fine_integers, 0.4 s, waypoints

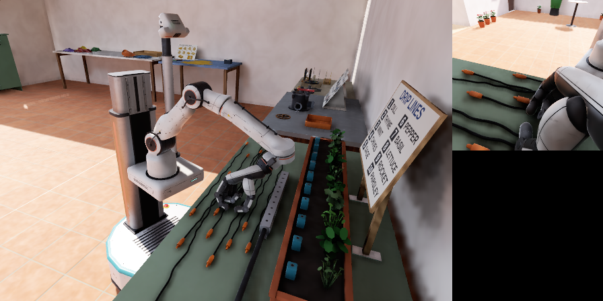R 608 -83 805, 18 -48 -86, -93 -37 1, 6, tips 24 47 155, 25 87 157, 9 62 106, -14 57 94, -30 56 84. Base. Camera 1108 -687 1420, -60 68 -43, 74 67 3
60789,-8251,80463,22884,-15477,6296,595,2398,4720,15451,2491,8701,15689,863,6190,10569,-1418,5674,9374,-3034,5581,8405,0,0,0

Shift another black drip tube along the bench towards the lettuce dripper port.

59682,-5774,84311,22886,-15489,6293,559,2402,4647,15444,2466,8682,15676,840,6206,10599,-1424,5685,9382,-2983,5557,8393,-9,-13,0
